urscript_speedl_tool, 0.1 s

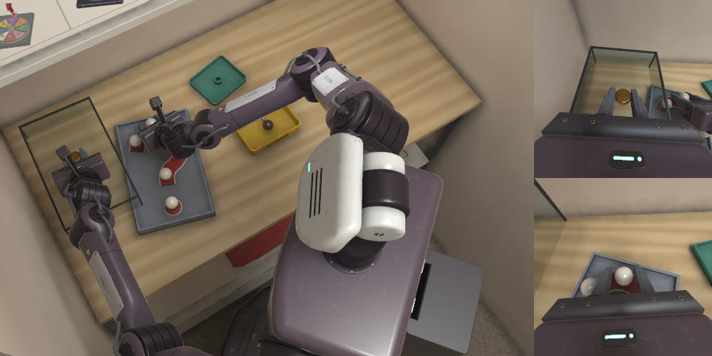R -247 1346 724, -47 67 57, 79 2 62, 40. L -390 1231 572, -38 58 72, 88 0 47, 27. Base. Camera 1406, 4 92 39, 100 -4 0

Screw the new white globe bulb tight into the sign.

speedl(in_tool([0.002, -0.004, -0.004, 0.01, -0.79, -0.19]), a=5) # right
rq_move(162) # right
speedl(in_tool([0.000, 0.000, 0.000, 0.00, 0.00, 0.00]), a=5) # left
rq_move(255) # left
set_base([0.000, 0.000, 0.00])
